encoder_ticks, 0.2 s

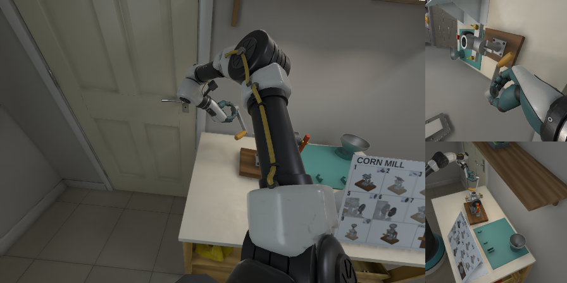R joints -37 139 66 -84 90 71, 398 -634 247, -12 -99 -11, -61 16 -77, 21, tips 15 27 124, 23 64 126, 5 62 125, -10 43 56, -22 42 51. Torso joints 260. Base. Head -52 34. Camera 101 -75 549, 45 -65 -62, -78 -62 8
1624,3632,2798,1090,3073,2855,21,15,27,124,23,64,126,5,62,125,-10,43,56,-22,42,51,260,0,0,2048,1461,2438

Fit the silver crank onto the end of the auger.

1607,3627,2789,1119,3091,3000,6,16,63,109,20,42,117,5,44,117,-11,44,56,-21,41,51,260,0,0,2048,1461,2438
